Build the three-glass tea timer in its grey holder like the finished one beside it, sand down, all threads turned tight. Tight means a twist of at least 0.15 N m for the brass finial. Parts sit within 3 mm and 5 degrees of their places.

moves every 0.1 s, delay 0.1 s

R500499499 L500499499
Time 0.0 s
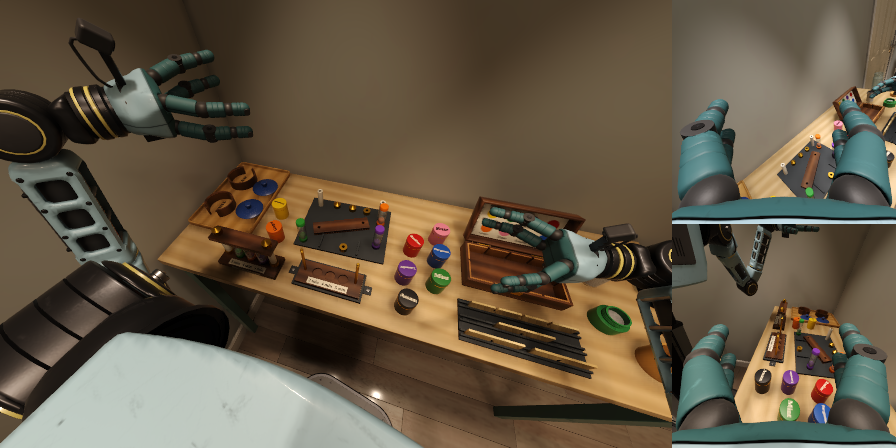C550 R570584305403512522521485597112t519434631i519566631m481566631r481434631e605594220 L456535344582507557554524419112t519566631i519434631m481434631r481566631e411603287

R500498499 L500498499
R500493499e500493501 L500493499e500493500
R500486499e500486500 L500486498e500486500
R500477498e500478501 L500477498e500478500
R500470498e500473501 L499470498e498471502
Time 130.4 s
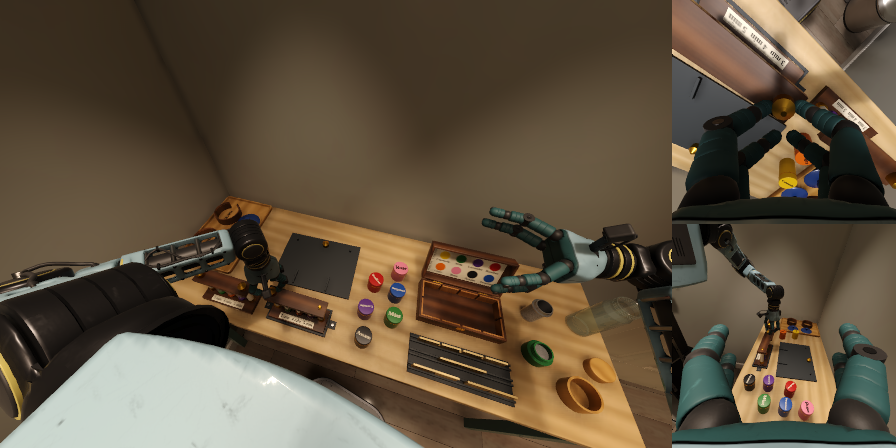C550 R570584305403512522521485597112t519434631i519566631m481566631r481434631e605594220 L452654321499600499404498473019t519517631i519482631m481492628r481509627e390581282

L512499495499577500500t500494498i500510496m500497501r500503501
L511499493499577500500t500495499i500508497m500496502r500504502
L509499490500578499500t500496499i500507498m500495502r500505502
L507499489500578499500i500506498m500495502r500505502
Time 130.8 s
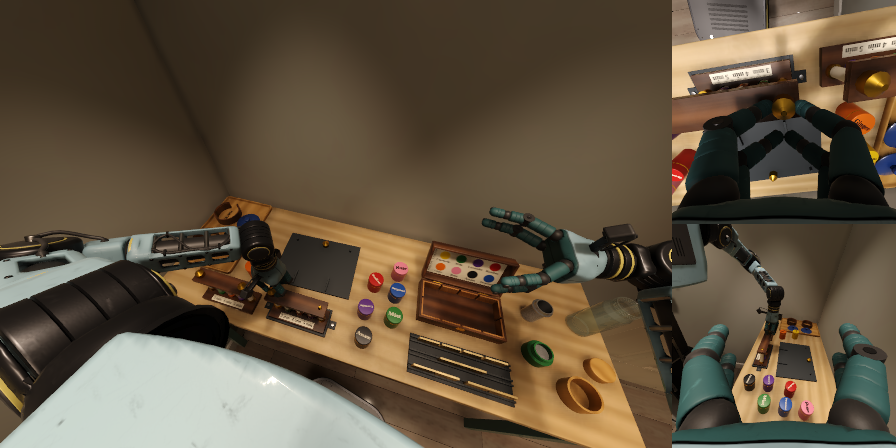C550 R570584305403512522521485597112t519434631i519566631m481566631r481434631e605594220 L455655320497600500415498553020t519518631i519482631m481491628r481509628e390575291

L505499487500578499500
L503499487500578500500
L501500486500577500500
L498499487500571500500i500508498m500501500r500499500
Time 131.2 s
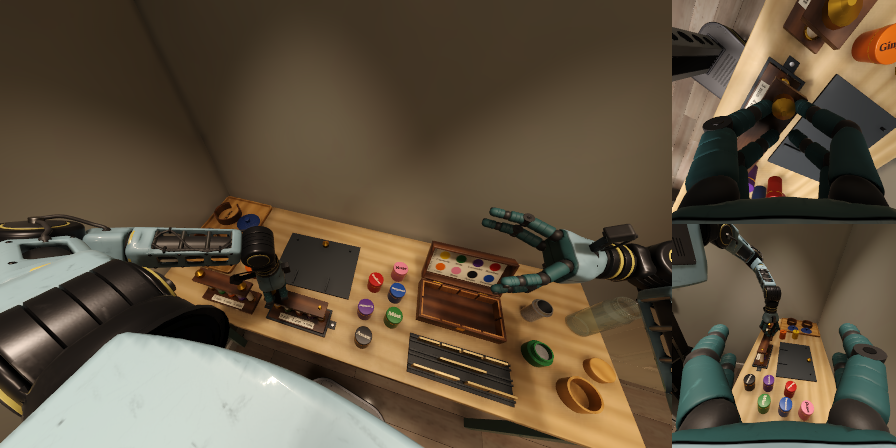C550 R570584305403512522521485597112t519434631i519566631m481566631r481434631e605594220 L457654317499600501481498598021t519518631i519481631m481487630r481513629e391570295

L497499489500561500500t500494498m500502499r500498499
L497499492500543500500
hold
Lt499495499
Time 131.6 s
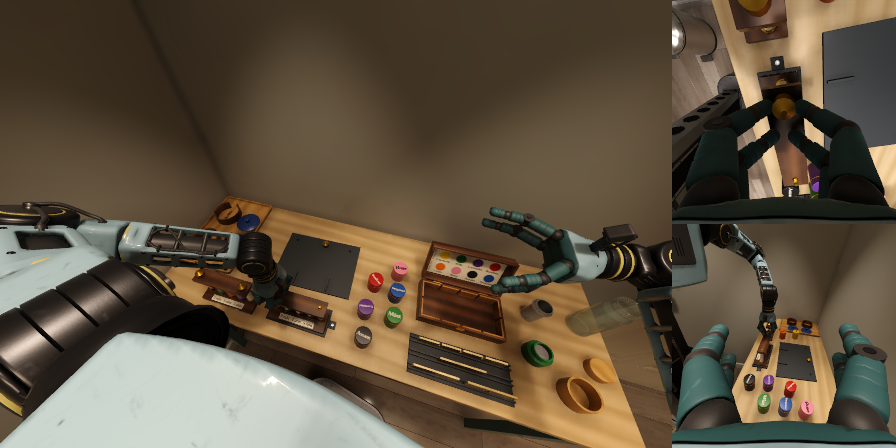C550 R570584305403512522521485597112t519434631i519566631m481566631r481434631e605594220 L457654314500600502548498588020t519518631i519481631m481488629r481512629e390565297

hold
hold
hold
Lt500496498i501505498m500499500r500501500
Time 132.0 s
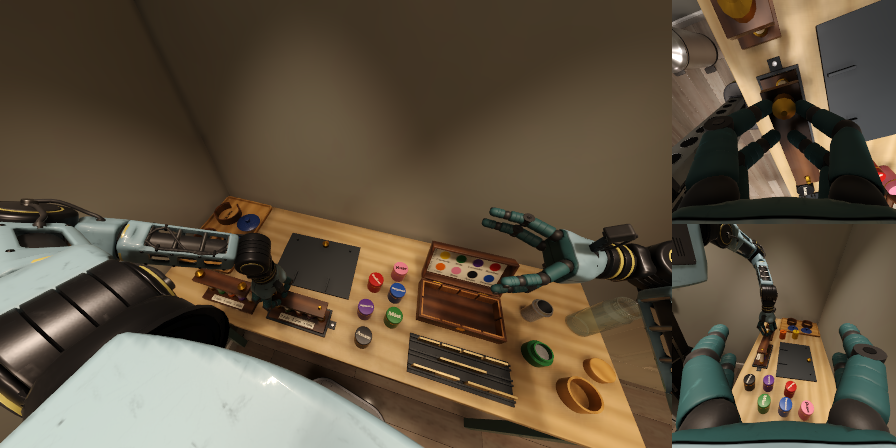C550 R570584305403512522521485597112t519434631i519566631m481566631r481434631e605594220 L457654314500600502556498583020t518518632i519482631m481489629r481512629e390564297

Lt500498499i500502499
Lt500501500i500499500
Lt500503500i500497500m500497500r500503500
Lt500505500i500495500m500495500r500504500
Li500496500r500504500
Li500498500m500496501r500504501
